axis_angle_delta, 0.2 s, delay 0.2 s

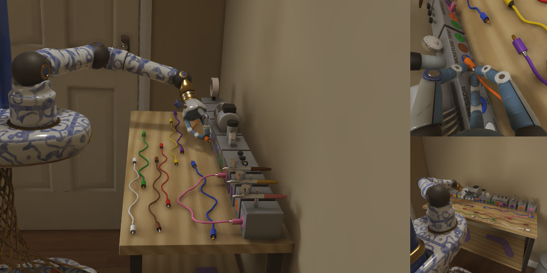R 616 104 54, 29 -72 -63, -24 59 -77, 17, tips 0 -32 146, 8 -5 145, -8 -4 145. Base. Camera 405 -1501 660, 13 93 -35, 99 -11 6

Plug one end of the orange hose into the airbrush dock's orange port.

position: -1.0 -7.8 2.1; rotation: -0.16 -0.09 0.98 11.8; gripper: 1.6; thumb: 0.0 -0.1 -0.1; index: -1.2 -0.5 -0.7; middle: 1.2 0.1 -0.5
base: 0.0 0.0 0.0
